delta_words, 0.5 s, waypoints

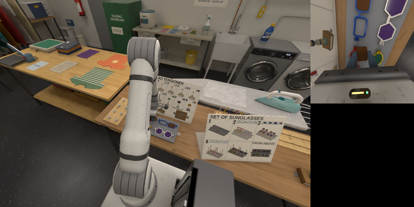R -12 723 548, -1 100 0, -15 0 -99, 31. Base. Head -69 46. Camera 1634, 0 72 69, 100 0 0

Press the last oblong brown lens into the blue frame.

R right 71 down 11 near 9 cw 14 close 30 B500500500
